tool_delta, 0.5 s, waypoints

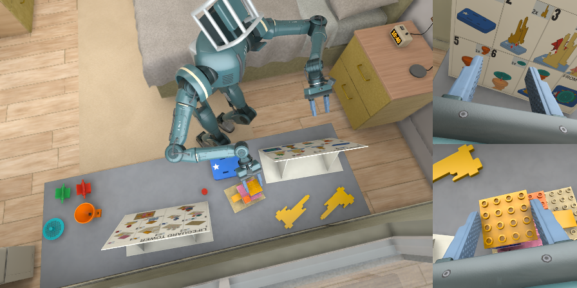R 158 1148 223, 31 68 -66, -91 0 -42, 63. L 467 997 543, 23 57 -79, -96 -1 -29, 55. Base. Camera 1256, -2 93 36, 100 2 0

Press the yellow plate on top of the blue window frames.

R482502514499495499487 L500500501 B500500500
